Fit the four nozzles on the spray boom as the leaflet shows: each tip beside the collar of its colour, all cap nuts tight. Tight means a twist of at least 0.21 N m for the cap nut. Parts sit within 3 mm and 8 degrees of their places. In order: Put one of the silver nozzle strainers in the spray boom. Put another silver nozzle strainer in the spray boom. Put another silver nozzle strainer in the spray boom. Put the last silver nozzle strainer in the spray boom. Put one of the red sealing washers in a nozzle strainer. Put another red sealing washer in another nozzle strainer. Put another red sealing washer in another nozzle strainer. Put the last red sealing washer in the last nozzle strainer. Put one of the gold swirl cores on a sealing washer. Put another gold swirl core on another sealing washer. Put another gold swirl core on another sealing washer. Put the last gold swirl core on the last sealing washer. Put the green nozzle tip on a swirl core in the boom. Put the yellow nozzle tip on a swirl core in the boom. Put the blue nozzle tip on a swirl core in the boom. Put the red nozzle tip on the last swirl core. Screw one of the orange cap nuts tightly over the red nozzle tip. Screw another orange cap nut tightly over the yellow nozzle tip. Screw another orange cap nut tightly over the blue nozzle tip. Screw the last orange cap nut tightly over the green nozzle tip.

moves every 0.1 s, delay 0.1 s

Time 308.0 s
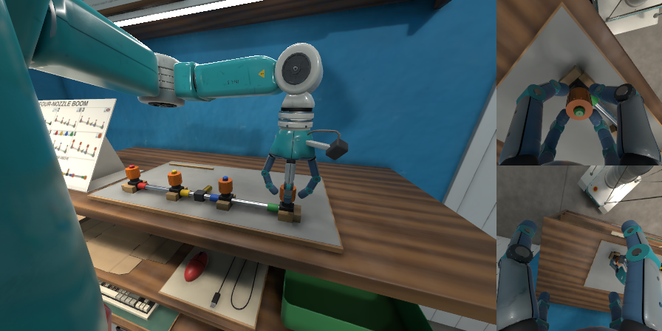C519 R566471276500600500431500573126t500427623i572500623m500572623r428500623e592431210 L522542321500600500484500401038t500526623i526500623m500474623r474500623e454489345 E547519

L499499499501443499500
L499499499501443500500
L500499499500444500500
L500498499500444499500
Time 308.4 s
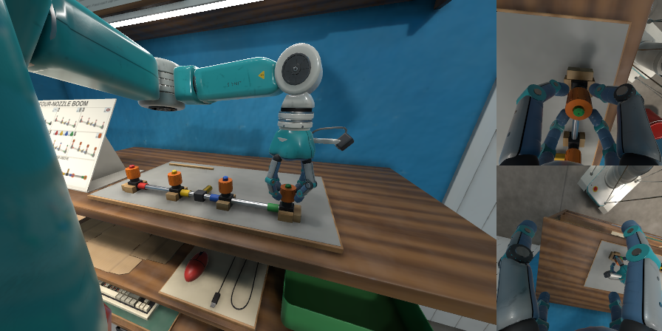C519 R566471276500600500431500573126t500427623i572500623m500572623r428500623e592431210 L522542321500600500563500422038t500526623i526500623m500474623r474500623e454491345 E547519

L499498499501444499500
L499499499501444500500
L500499499500443500500
L500499500500443499500
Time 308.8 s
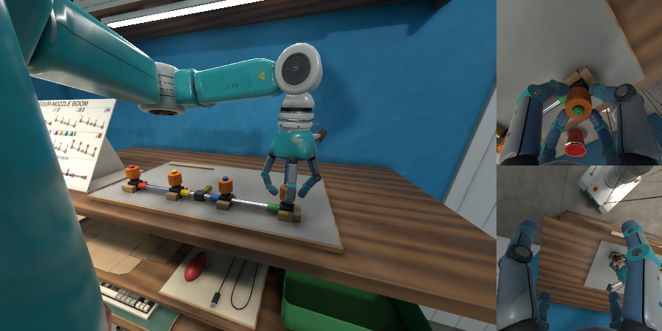C519 R566471276500600500431500573126t500427623i572500623m500572623r428500623e592431210 L522542321500600500600500494038t500526623i526500623m500474623r474500623e454494344 E547519

L499499500501443499500
L499498499501444500500
L499498499500444500500e500502500
L500499500500443500500
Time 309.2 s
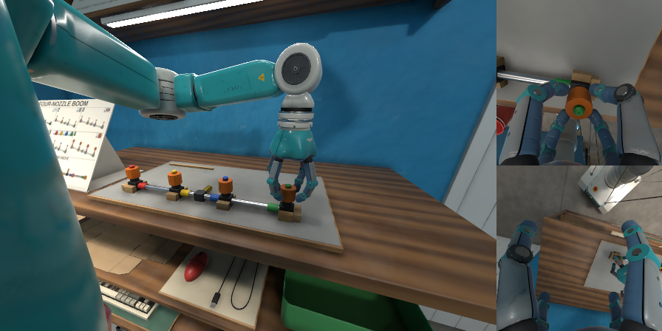C519 R566471276500600500431500573126t500427623i572500623m500572623r428500623e592431210 L522542321500600500571500570038t500526623i526500623m500474623r474500623e454496344 E547519

L500499499501443500500
L499499499501444500500
L499499499500444499500
L499499499500443499500
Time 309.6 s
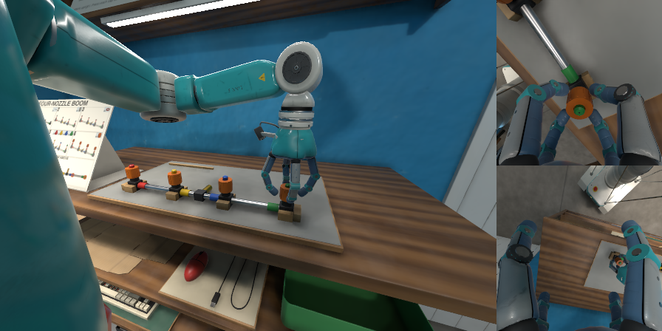C519 R567468277500600500430500571126t500427623i572500623m500572623r428500623e594428211 L522539320500600500493500600038t500526623i526500623m500474623r474500623e453495341 E547519

L500498499501444500500
L500498499501460500500
L500499500500482500500
hold
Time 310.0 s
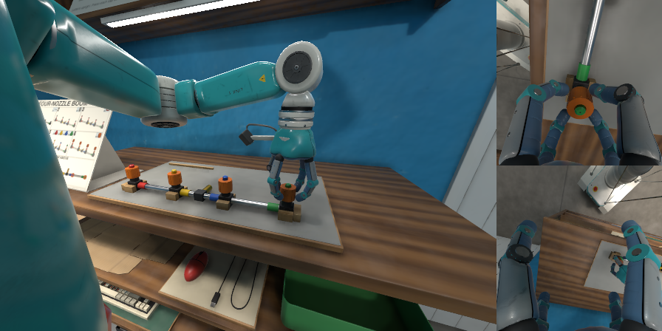C519 R567468277500600500430500571126t500427623i572500623m500572623r428500623e594428211 L522539320500600500433500574038t500526623i526500623m500474623r474500623e453498341 E547519

hold
Lt500499500i499500500m500501500r501500500
L499498499t500495500i496500500m500504500r504500500
L499498499500501500500
L499498499500502500500t500495500i496500500m500504500r505500500
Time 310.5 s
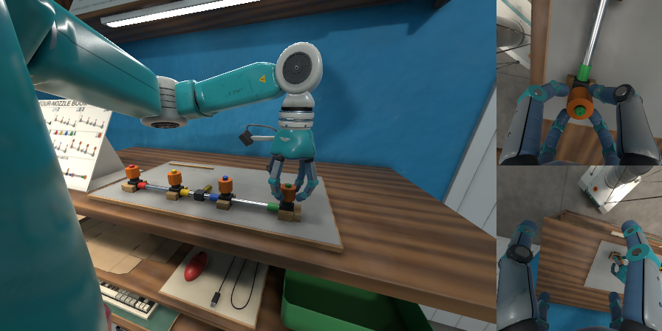C519 R567468277500600500430500571126t500427623i572500623m500572623r428500623e594428211 L522539320500600500432500573034t500524623i525500623m500476623r476500623e453498341 E547519

L499499499500503500500t500495500i496500500m500505500r505500500
L500499500500515500500t500501500i496500500r505500500
L500499500500533500500t500501500i496500500m500505500r499500500
L500499499500544500500i498500500m500501500r499500500
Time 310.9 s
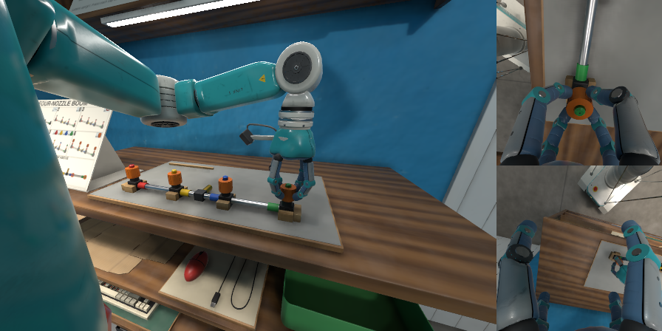C519 R567468277500600500430500571126t500427623i572500623m500572623r428500623e594428211 L522539320500600500445500584028t500522624i521500623m500480623r480500623e453497341 E547519

L499500499500546500500t500490496i490500495m500510495r511500495
L499500500500546500500t500483492i480500489m500519489r522500489
L499500500500546500500i481500490r521500490
L500499500500546500500t500482492i479500489m500520489r522500488
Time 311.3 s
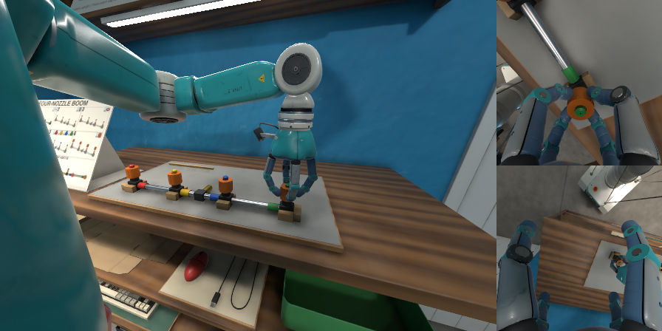C519 R567468277500600500430500571126t500427623i572500623m500572623r428500623e594428211 L522539320500600500511500599025t500521623i519500622m500482622r481500623e453495341 E547519

L500499499499547501500t500482491m500520489r522500488
L500500500499547501500i478500488r523500488
L500500500500546500500t500481491m500521488r523500487
L500500499500547500500t500480490i475500486m500524486r526500485
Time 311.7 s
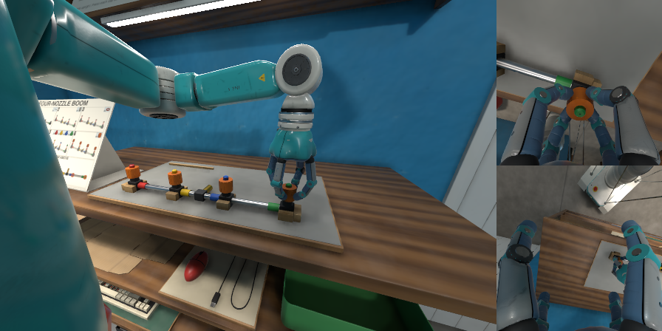C519 R567468277500600500430500571126t500427623i572500623m500572623r428500623e594428211 L522540320500600500571500570024t500520623i519500622m500482622r481500622e453493342 E547519

L500500499500547500500t500477487i471500482m500528482r529500481
L500499499499546500500
L500499499499547501500
L500500499500547501500
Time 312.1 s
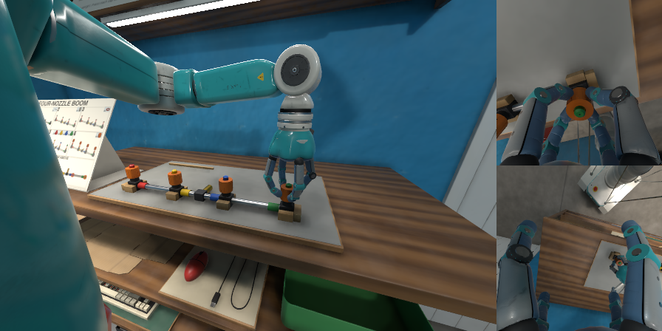C519 R567468277500600500430500571126t500427623i572500623m500572623r428500623e594428211 L522540320500600500600500509024t500520623i519500622m500482622r481500622e453491342 E547519

L500500499500547500500
L500500499499547500500
L500499499499547500500
L500499498500547501500
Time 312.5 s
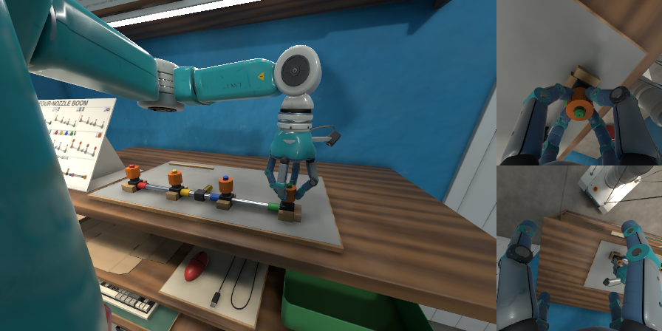C519 R567468277500600500430500571126t500427623i572500623m500572623r428500623e594428211 L522540320500600500582500443024t500520622i519500622m500482622r481500622e453489343 E547519

L500500498500547501500
L500500498500546500500
L499500499499546500500
L499500499499547501500
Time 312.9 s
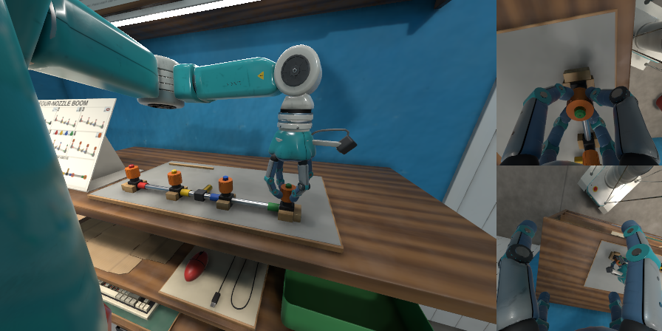C519 R567468277500600500430500571126t500427623i572500623m500572623r428500623e594428211 L522540320501600500527500404024t500520622i519500622m500482622r481500622e453488343 E547519

L500500499500547501500
L499499499500547500500
L499500499500547500500
L499500499500547501500
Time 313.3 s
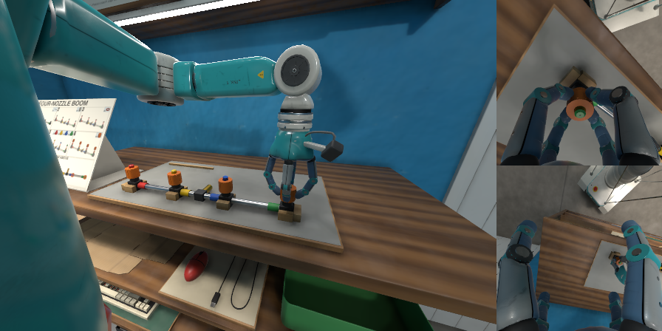C519 R567468277500600500430500571126t500427623i572500623m500572623r428500623e594428211 L522540320501600500459500409024t500520622i519500622m500482622r481500622e453486343 E547519

L499499499500546501500
L499500499500546501500
L498500499500547500500
L498499499500547500500
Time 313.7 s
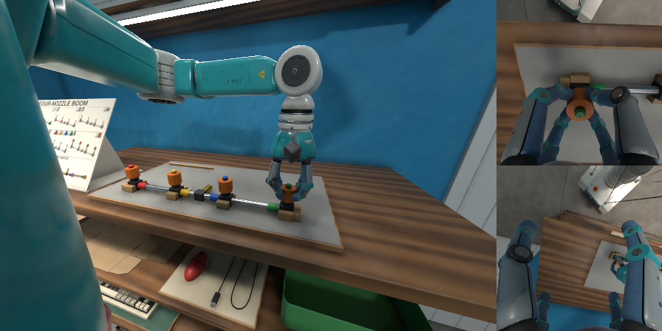C519 R567468277500600500430500571126t500427623i572500623m500572623r428500623e594428211 L522540320500600500410500456024t500520622i519500622m500482622r481500622e453485343 E547519

L498500500500538501500
L499500500500522501500
L499500499500510500500
hold
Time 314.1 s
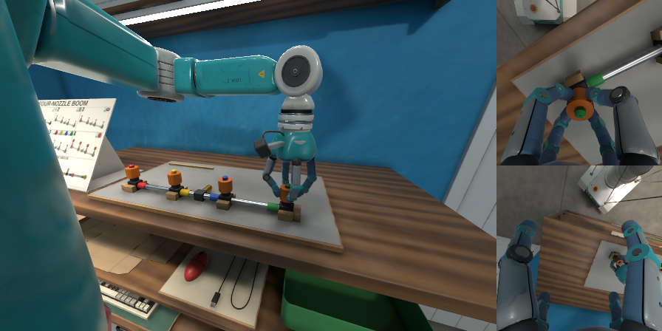C519 R567468277500600500430500571126t500427623i572500623m500572623r428500623e594428211 L522540320500600500400500500024t500520622i519500622m500482622r481500622e453484343 E547519

hold
L499499499500499500500t500482491i478499488m501522488r523499487
L498498499500498500500t500494498i492500497m500508497r509500497
L498497499t500501500i501500500m500499500r499500500
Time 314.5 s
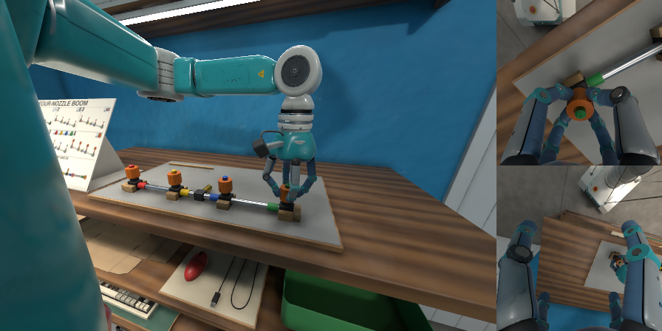C519 R567468277500600500430500571126t500427623i572500623m500572623r428500623e594428211 L522540320500600500400500502024t500520623i519500622m500482622r481500622e453484343 E547519

L499497499500494500500t500502500i502500500m500498500r498500500
L499497499500475500500t500503500i503500500m500497500r497500500
L499498500500455500500t500503499i503500499m500498499r497500499
L499498500500445500500t500502500i503500500
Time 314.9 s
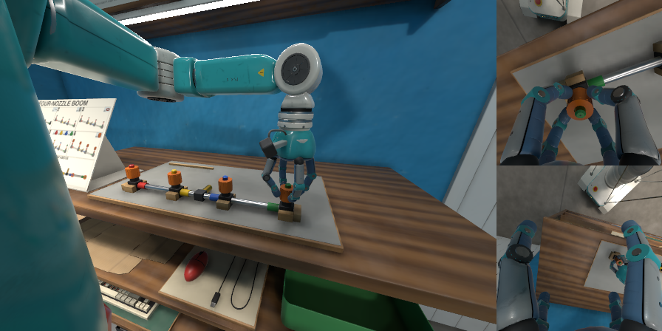C519 R567468277500600500430500571126t500427623i572500623m500572623r428500623e594428211 L522539320500600500403500477030t500523623i521500622m500479623r478500623e453484343 E547519

L499498500501443499500m500499500
L500498499501443499500m500499500
L500499499500443500500t500501500i502500500m500497500
L500499500500443500500m500498500r499500500
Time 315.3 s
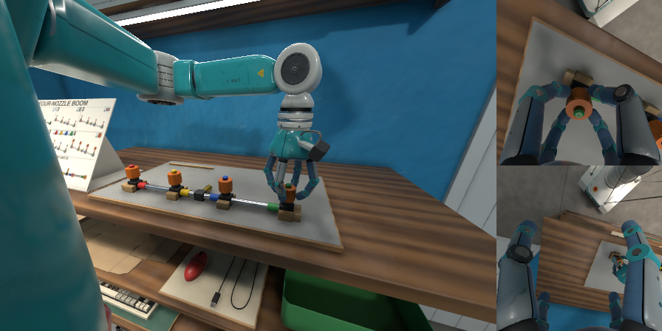C519 R567468277500600500430500571126t500427623i572500623m500572623r428500623e594428211 L522539320500600500452500412033t500524623i523500622m500477622r476500622e453486343 E547519

L499499500501444499500i502500501m500498501r499500501
L499499499501444499500t500501500m500498501r498500501
L499498499500444500500
L500498499500443500500
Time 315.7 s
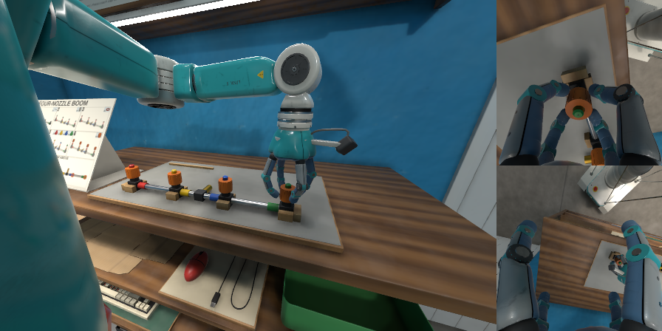C519 R567468277500600500430500571126t500427623i572500623m500572623r428500623e594428211 L522539320500600500533500406037t500525623i526500623m500475623r475500623e453487343 E547519

L500499499501443499500
L499499499501443499500
L499499499500444500500
L499499500500444500500
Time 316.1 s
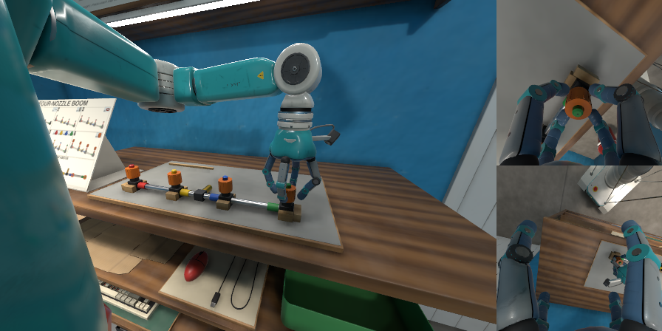C519 R567468277500600500430500571126t500427623i572500623m500572623r428500623e594428211 L522539320500600500592500462038t500526623i526500623m500474623r474500623e452490343 E547519

L500499500501443500500
L500498499501443499500
L500498499501444499500
L499499499500444500500e501503499
